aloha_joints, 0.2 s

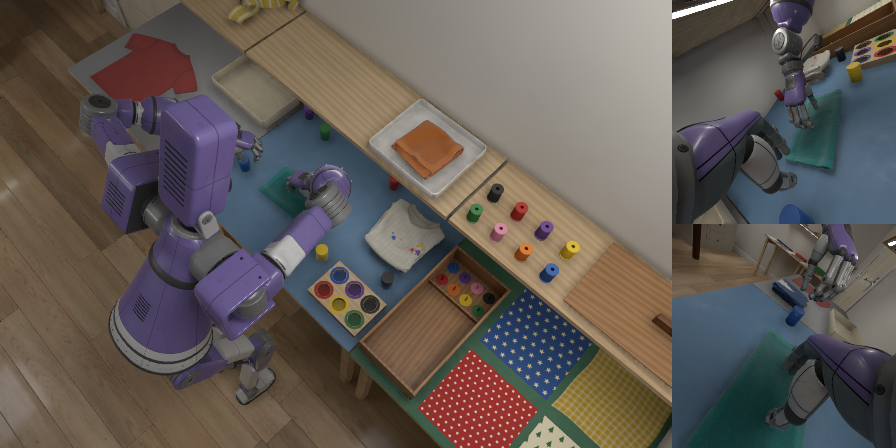R joints 114 -6 -144 62 3 26 87, 488 116 763, -1 1 -100, -8 100 1, 64, tips 15 8 124, 21 86 126, 4 86 125, -12 87 122. L joints 84 86 -87 113 100 -23 -33, 428 297 856, 9 -9 -99, -71 69 -13, 28, tips 15 -26 124, 21 -68 126, 4 -69 125, -13 -69 122. Torso joints 429. Base. Camera -102 -640 2353, 33 33 -88, 72 -70 1
[1.470, 1.497, -1.519, 1.970, 1.753, -0.404, -0.578, 0.29, 0.015, -0.026, 0.124, 0.021, -0.068, 0.126, 0.004, -0.069, 0.125, -0.013, -0.069, 0.122, 1.986, -0.097, -2.511, 1.075, 0.051, 0.461, 1.521, 0.67, 0.015, 0.008, 0.124, 0.021, 0.086, 0.126, 0.004, 0.086, 0.125, -0.012, 0.087, 0.122, 0.429, 0.000, 0.000, 0.000]

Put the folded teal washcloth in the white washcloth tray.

[1.462, 1.500, -1.502, 1.938, 1.929, -0.439, -0.792, 0.29, 0.015, -0.025, 0.125, 0.021, -0.068, 0.126, 0.004, -0.069, 0.125, -0.013, -0.068, 0.121, 1.951, -0.095, -2.493, 1.045, 0.009, 0.460, 1.535, 0.67, 0.015, 0.007, 0.124, 0.021, 0.087, 0.126, 0.004, 0.087, 0.125, -0.012, 0.087, 0.122, 0.429, 0.000, 0.000, 0.000]
